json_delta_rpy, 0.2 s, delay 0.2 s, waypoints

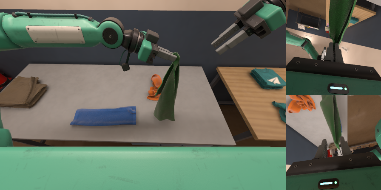R 458 -250 1347, 0 55 -83, -99 10 6, 36. L 455 -106 1309, 0 -92 -38, 100 3 -8, 3. Base. Head 0 54. Camera 127 -4 1538, 58 0 -81, 0 -100 0

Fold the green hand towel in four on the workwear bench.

{"right": {"position": {"x": -2.3, "y": -50.2, "z": -32.9}, "rotation": {"roll": 9.5, "pitch": -1.9, "yaw": 1.8}}, "left": {"position": {"x": 3.0, "y": 1.2, "z": 14.6}, "rotation": {"roll": 9.8, "pitch": 7.9, "yaw": 6.1}, "grip": 0.00}, "base": {"forward": -0.1, "left": -0.1, "turn_left": 0.0}}
